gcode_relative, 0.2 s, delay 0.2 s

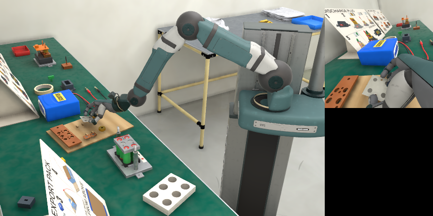R 70 -708 39, 53 -61 -59, -76 -65 0, 29, tips 17 17 107, 16 77 108, 6 44 63. Base. Camera 1242 -188 776, -87 -15 -48, -18 98 1

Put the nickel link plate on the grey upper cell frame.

G91 G1 X4.7 Y1.4 Z18.8 A0.0 B0.0 C0.0 S13.8
